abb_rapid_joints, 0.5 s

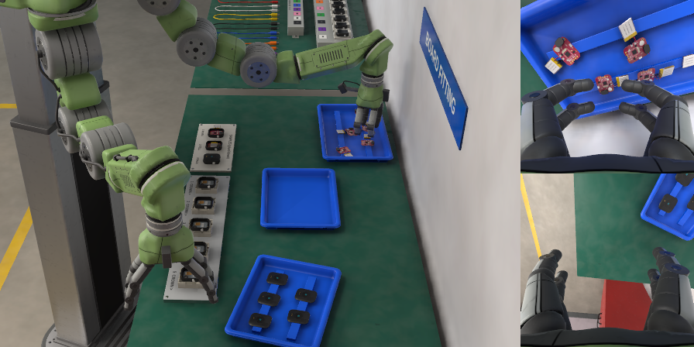R joints 40 15 73 31 105 164 37, 465 -518 989, 0 0 -100, 87 49 0, 126, tips 18 -74 147, 18 74 147, -18 74 147, -18 -74 147. L joints 22 30 25 50 131 134 21, 589 403 847, 0 0 -100, -4 100 0, 35, tips 18 25 131, 18 -25 130, -18 -26 130, -18 25 131. Torso joints 677. Base. Camera 973 -1352 1883, -31 77 -55, 93 37 0
T_ROB_R: MoveAbsJ [39.8,14.9,72.7,30.6,105.4,164.1,36.6], vmax, fine, tool0;
T_ROB_R: g_MoveTo 126.1;
T_ROB_R: Set_thumb [18.4,-73.8,146.7];
T_ROB_R: Set_index [18.4,73.7,146.7];
T_ROB_R: Set_middle [-18.4,73.7,146.7];
T_ROB_R: Set_ring [-18.4,-73.7,146.7];
T_ROB_L: MoveAbsJ [22.1,29.9,25.5,50.4,130.5,133.6,20.9], vmax, fine, tool0;
T_ROB_L: g_MoveTo 34.7;
T_ROB_L: Set_thumb [18.4,25.3,130.7];
T_ROB_L: Set_index [18.4,-25.3,130.4];
T_ROB_L: Set_middle [-18.4,-25.5,130.4];
T_ROB_L: Set_ring [-18.4,25.5,130.7];
Set_torso [677.2];
Set_base [0.0,0.0,0.0];

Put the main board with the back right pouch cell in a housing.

T_ROB_R: Set_index [18.4,73.6,146.7];
T_ROB_R: Set_middle [-18.4,73.6,146.7];
T_ROB_R: Set_ring [-18.4,-73.6,146.7];
T_ROB_L: MoveAbsJ [21.6,31.5,22.0,51.6,131.6,132.5,37.1], vmax, fine, tool0;
T_ROB_L: g_MoveTo 35.3;
T_ROB_L: Set_thumb [18.4,25.4,130.7];
T_ROB_L: Set_index [18.4,-24.8,130.1];
T_ROB_L: Set_middle [-18.4,-25.0,130.1];
T_ROB_L: Set_ring [-18.4,24.9,130.4];
